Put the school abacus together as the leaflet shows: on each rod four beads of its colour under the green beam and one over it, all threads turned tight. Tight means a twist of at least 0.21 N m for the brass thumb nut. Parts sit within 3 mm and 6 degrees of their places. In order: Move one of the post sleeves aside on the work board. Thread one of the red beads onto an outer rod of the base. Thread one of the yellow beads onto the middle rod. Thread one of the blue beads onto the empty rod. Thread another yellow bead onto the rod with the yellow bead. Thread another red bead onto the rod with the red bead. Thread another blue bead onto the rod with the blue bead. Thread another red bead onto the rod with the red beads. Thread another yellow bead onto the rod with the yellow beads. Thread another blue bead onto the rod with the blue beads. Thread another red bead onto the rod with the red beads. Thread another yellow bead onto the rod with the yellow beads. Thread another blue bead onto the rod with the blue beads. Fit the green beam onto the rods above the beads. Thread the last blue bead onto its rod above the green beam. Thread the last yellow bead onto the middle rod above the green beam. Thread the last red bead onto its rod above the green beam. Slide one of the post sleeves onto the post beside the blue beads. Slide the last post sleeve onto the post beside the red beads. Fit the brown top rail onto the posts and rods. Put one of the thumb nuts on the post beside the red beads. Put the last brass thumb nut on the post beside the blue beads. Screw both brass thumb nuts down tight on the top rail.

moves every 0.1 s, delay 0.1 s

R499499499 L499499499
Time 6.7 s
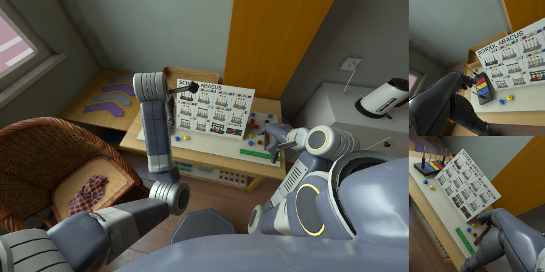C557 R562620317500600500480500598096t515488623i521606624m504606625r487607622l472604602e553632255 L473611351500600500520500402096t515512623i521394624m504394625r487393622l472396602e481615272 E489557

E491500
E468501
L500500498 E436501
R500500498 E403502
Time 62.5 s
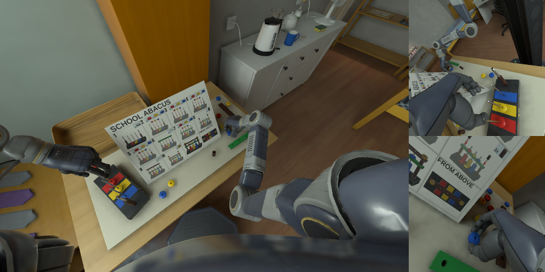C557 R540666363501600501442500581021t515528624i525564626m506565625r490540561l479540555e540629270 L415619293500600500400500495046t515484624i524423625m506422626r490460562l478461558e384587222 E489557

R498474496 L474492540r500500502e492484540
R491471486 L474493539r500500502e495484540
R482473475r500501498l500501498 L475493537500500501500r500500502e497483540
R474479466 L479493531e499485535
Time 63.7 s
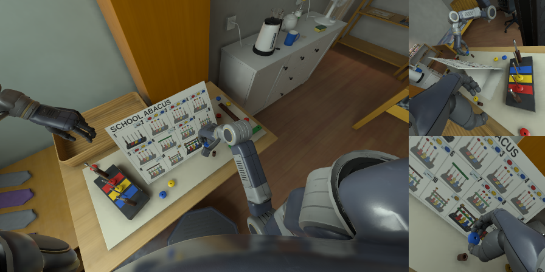C557 R506644331500600500432500573021t515527624i524564626m506564625r490542556l478541551e553632254 L396614321500600499400500495046t515484624i524423625m506422626r490460566l479461559e381575250 E489557

R456486472500489500500
R457486471500489500500
R457486471500489501500
R456486472499489501500
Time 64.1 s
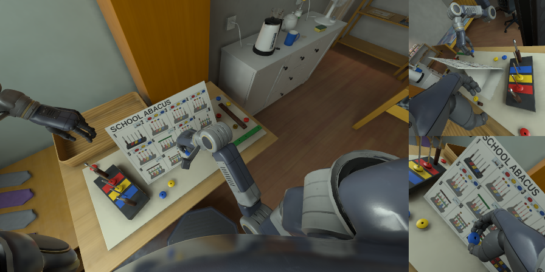C557 R487638319501600501419500559021t515527624i524564626m506564625r490542556l478541551e547632256 L396614321500600499400500495046t515484624i524423625m506422626r490460566l479461559e381575250 E489557

R456485472499489500500e470495504
R457485472500489500500e468493502
R457485472500489501500
R457485472500489501500
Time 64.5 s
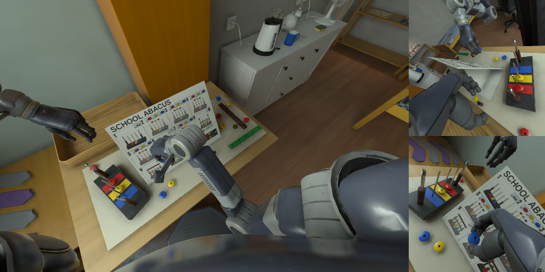C557 R467631307501600500411500545021t515527624i524564626m506564625r490542556l478541551e535630258 L396614321500600499400500495046t515484624i524423625m506422626r490460566l479461559e381575250 E489557

R457485472500489500500
R457486472500489500500
R456485471500489501500
R456485472500489501500
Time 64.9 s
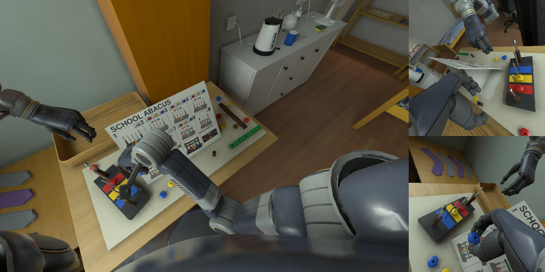C557 R448625295501600500404501529021t515527624i524564626m506564625r490542556l478541551e522624260 L396614321500600499400500495046t515484624i524423625m506422626r490460566l479461559e381575250 E489557

R459487473500490501500
R468493479500492501500e480486496
R479499485500495501500
R491502492500497501500t500515496i499492497r499501499
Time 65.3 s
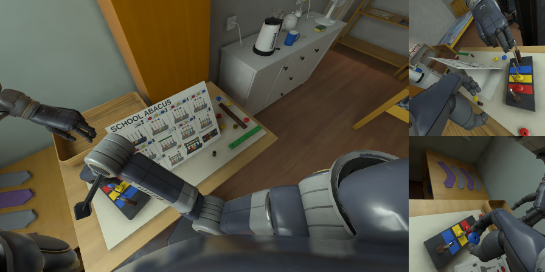C557 R431620284500600500401500516021t515527624i524564626m506564625r490542556l478541551e511617259 L396614321500600499400500495046t515484624i524423625m506422626r490460566l479461559e381575250 E489557

R498500497500499501500
hold
hold
R502509499
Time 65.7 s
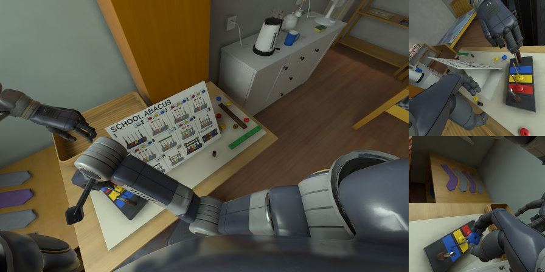C557 R427621282500600500401500512021t515527624i524564625m506564625r490543556l478541551e510617259 L396614321500600499400500495046t515484624i524423625m506422626r490460566l479461559e381575250 E489557

R502517498
R502516498
R502513499
R501518499
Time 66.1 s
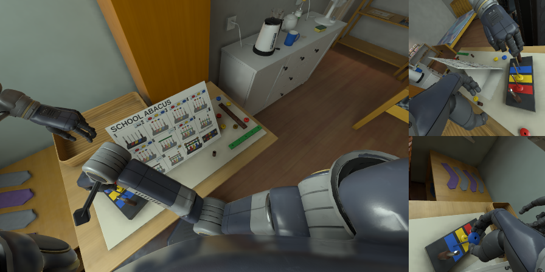C557 R427626281500600500401500512021t515527624i524564625m506564625r490543556l478542551e513619258 L396614321500600499400500495046t515484624i524423625m506422626r490460566l479461559e381575250 E489557

R501527499
R501533499
R501536500t501516495
R501534500
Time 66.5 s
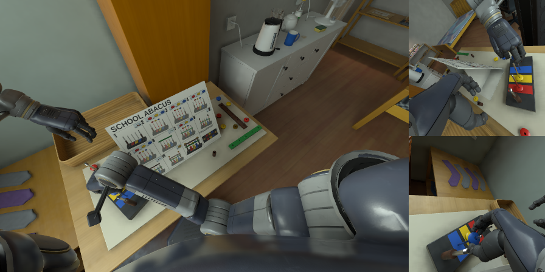C557 R427637281500600500401500512021t514527624i524564625m506564625r490543556l478541551e518622258 L396614321500600499400500495046t515484624i524423625m506422626r490460566l479461559e381575250 E489557

R502528499
R501516499
hold
hold
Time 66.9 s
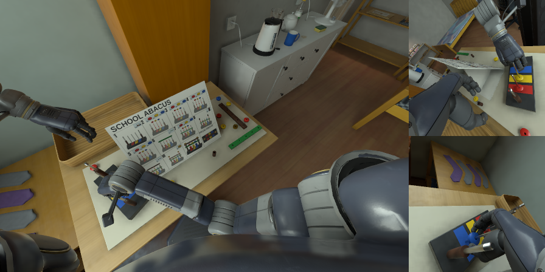C557 R427650281500600500401500512021t515527624i524564625m506564625r490543556l478542551e522625258 L396614321500600499400500495046t515484624i524423625m506422626r490460566l479461559e381575250 E489557

hold
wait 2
R502498499
hold
hold
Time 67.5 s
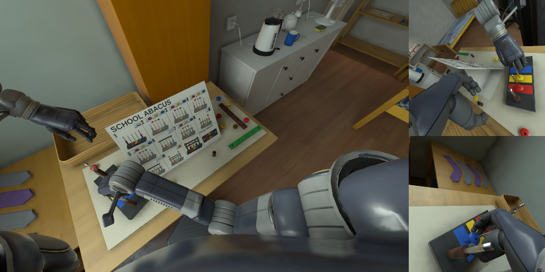C557 R427649281500600500401500512021t515527624i524564625m506564625r490543556l478542551e523625258 L396614321500600499400500495046t515484624i524423625m506422626r490460566l479461559e381575250 E489557

Rt502516496
hold
Rt502512497i499494499m500494498 Lm500501499
Rt500504499i500498499m500498499 Lt500495500i499503500m500503499
R501499500t500499500i500501500m500501500 Lt500497500i500502500
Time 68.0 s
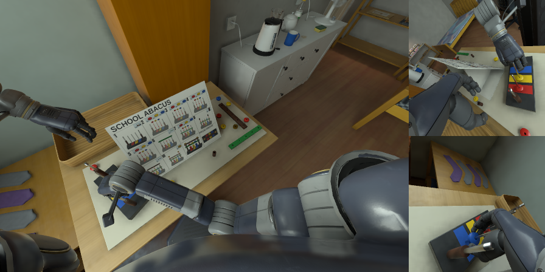C557 R427649281500600500401500512021t515527624i524564625m506564625r490543556l478541551e523625258 L396614321500600499400500495046t515484624i524423625m506423625r490460566l479461559e381575250 E489557

Rt499498500i500502500m500502500 Lt500494500i500503500m500503500r500500499
R501496499t500497500i500503500m500503500 Lt500501500i500501500m500499500r499500500
R501482499t500496500i500504500m500504500 Lt500501500m500500501r500500501
R501466499t500493500i499509500m500509500r500498504l500499504e485493499 L503501500i500499500r500500501
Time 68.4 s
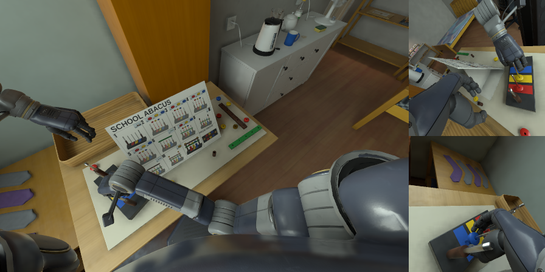C557 R427649282500600500401500512026t515525624i525566626m506567626r490543556l478541551e522625258 L396614321500600499400500495038t515479624i524426625m506426625r490460565l479461559e381575250 E489557

R501454500t500495500m500507500r500499504l500499503e479489499 L509511508
R502448500r500498507l501498505 L516523516
R509452505500502499500l500500503 L522532523
R519462510500505499500r500500504l500500503 L526536527500501500500
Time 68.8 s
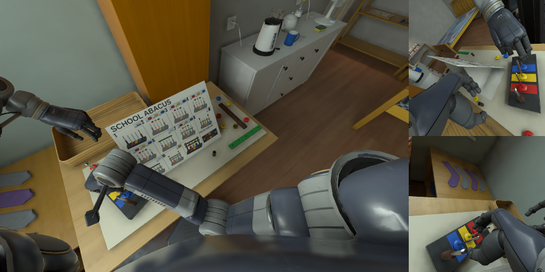C557 R427630282499600500401499512041t515519624i524575626m506575626r490541560l478540554e515620258 L400619325500600499400500495041t515481624i524425625m506425626r490460566l479461559e382577254 E489557

R533481517500508500500r500500502l500500502 L530536529501502500500
R544498523500510500500r500500502 L531535528501502500500e516511528
R548507526500511500500l501500501 L532535528501502501500e518509530
R548508527500511500500r500500502l501500501 L532534528501502501500e522509532
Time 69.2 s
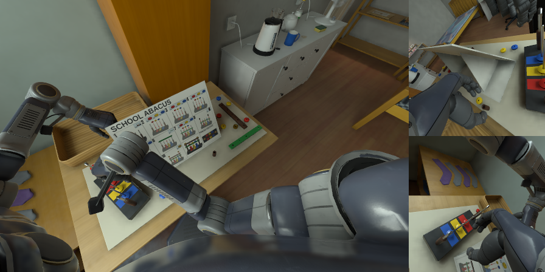C557 R440621289500600500403500523041t515519624i524575626m506575626r490541564l478540558e517621259 L412635337501600499400501497041t515481624i524425625m506425626r490460566l479461559e389584265 E489557

R548508527500511499500l501500501 L531535527501503500500
R548507527500512499500 L528536524501503500500
R548507527500512500500l500499501 L519536516
R548507526500511500500 L510532507
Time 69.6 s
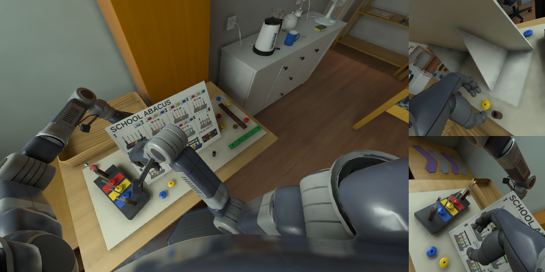C557 R461624301500600500408500540041t515519624i524575626m506575626r490541566l479540559e529627260 L424652350500600500400500501041t515481624i524425625m506425626r490460566l479461559e400588279 E489557

R547507526500511499500 L504518502
R547508526500512499500
R547508527500512499500
R547509529500511500500
